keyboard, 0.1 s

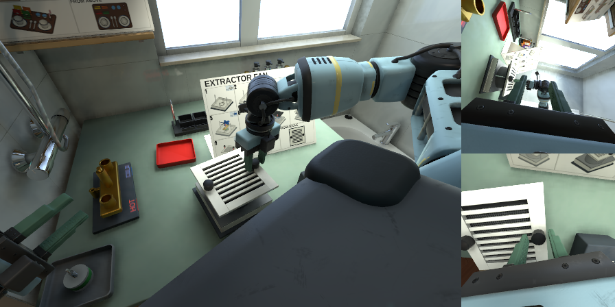R 69 430 417, 0 100 0, 79 0 61, 40. L -280 325 199, 47 -1 88, -1 -100 0, 45. Base. Head -39 43. Camera 556, 0 69 73, 100 0 0

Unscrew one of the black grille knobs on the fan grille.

R> e11
